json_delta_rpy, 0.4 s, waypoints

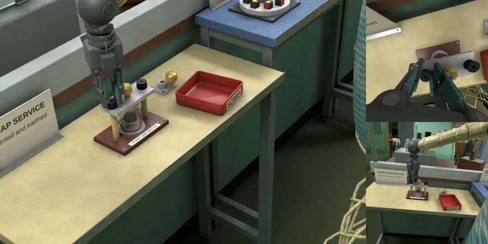R 742 150 135, 1 0 -100, -69 -72 -1, 24. Base. Camera 11 1174 918, 38 -72 -58, -90 -43 -6

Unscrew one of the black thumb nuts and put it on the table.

{"arm": {"position": {"x": 4.6, "y": 4.7, "z": -1.7}, "rotation": {"roll": 0.0, "pitch": 0.0, "yaw": 27.1}, "grip": 0.00}, "base": {"forward": 0.2, "left": 0.0, "turn_left": 0.0}}
